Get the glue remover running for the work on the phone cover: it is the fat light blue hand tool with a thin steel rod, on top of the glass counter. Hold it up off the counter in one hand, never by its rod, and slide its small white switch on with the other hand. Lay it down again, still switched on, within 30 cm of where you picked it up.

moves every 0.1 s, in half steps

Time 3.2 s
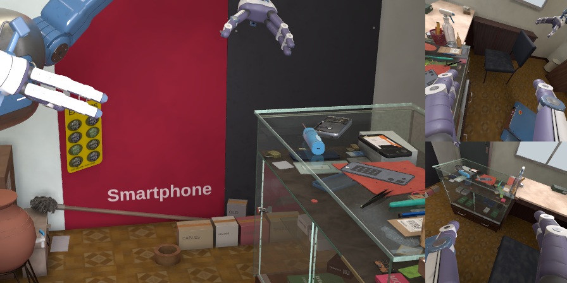C519 R450572494579548538554476420126t500425646i512574647m488574647e331527515 L527572631495548412402479493126t500575645i512426647m488426647e447529703

R492498502 L494498504t500499500i500501500m500501500
L502500512504498500500t500488500i500512500m500512500
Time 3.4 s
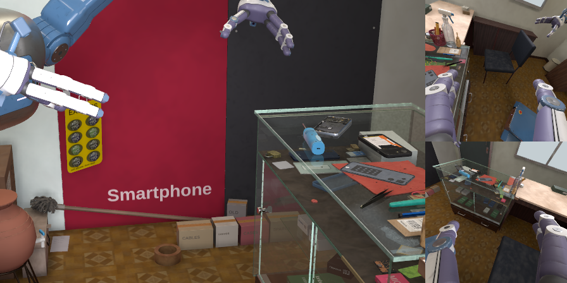C519 R450572493579549538554476420126t500425646i512574647m488574647e332527515 L527572631496548412403479493126t500574646i512427647m488427647e447529703

L506508512508498498500
L514522512514498494500t500489500i500511500m500511500
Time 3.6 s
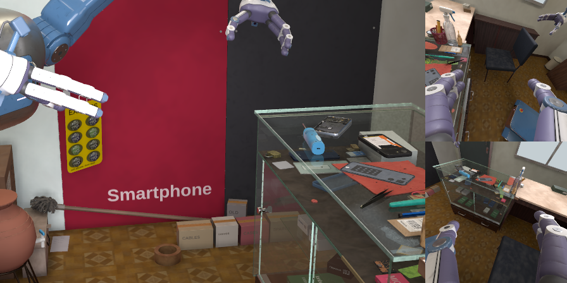C519 R449571493578549538554476420126t500425646i512574647m488574647e331527515 L528573632496551414402480492110t500564646i512437647m488437647e448529702

L524534515522498491500t500493499i500511499m500511499
L533542519528498489500t500494500i500511500m500511500
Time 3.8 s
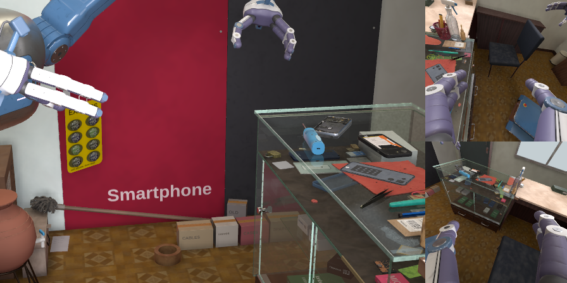C519 R449571493579549538554476420126t500425646i512574647m488574647e331527515 L532577634498558419402484490100t500560646i512443647m488443647e449530700

L537548521532498487500t500494500i500511500m500511500
L541552523534498485500t500494500i500512500m500512500
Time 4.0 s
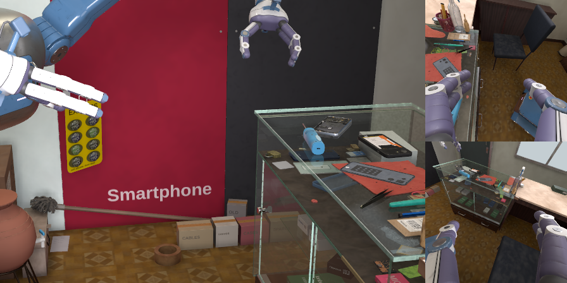C519 R450572493579549538554476419126t500425646i512574647m488574647e331527515 L536583636502567426401490489090t500557646i512449647m488449647e452531697

L543554523534498483500t500493500i500512500m500512500
L541554523534498485500t500492500i500510500m500510500
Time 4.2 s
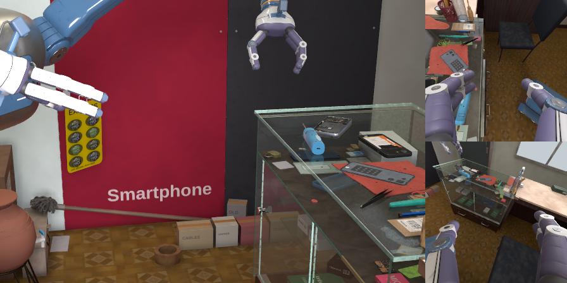C519 R449572493579549538554476419126t500425646i512574647m488574647e331527515 L541589638505575434401497488079t500553646i512457647m488457647e454532693

L541554523536496485500t500491500i500505500m500505500
L541554523536496485500t500491500i500503500m500503500
